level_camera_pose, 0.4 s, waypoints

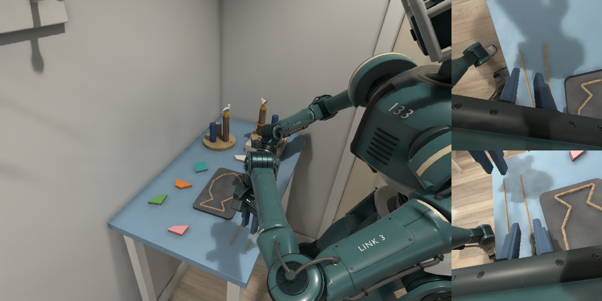R 100 608 673, -32 65 -69, -90 0 43, 22. L 77 604 521, -6 100 -5, -65 0 76, 24. Base. Camera 673, 1 56 83, 100 -2 0
R525652418468565431410500543022 L519651380494600495435500576024 B500500500

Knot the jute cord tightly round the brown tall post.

R524662417467566432410500543019 L523660386490599491435500576021
